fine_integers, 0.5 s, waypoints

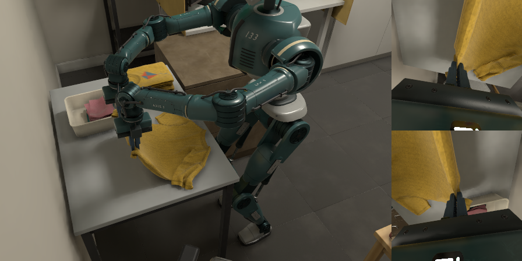R 570 -50 156, 6 -1 -100, 100 1 6, 4. L 570 131 155, 6 0 -100, -100 0 -6, 4. Base. Camera 694 967 988, -28 -68 -68, -92 38 0
56974,-5048,15601,21768,21953,537,364,57000,13147,15488,-21903,21921,-650,400,0,0,0

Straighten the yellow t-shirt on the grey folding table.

60719,-5281,8921,21205,21459,1702,279,60785,13016,9010,-21342,21407,-1812,269,5,-2,0
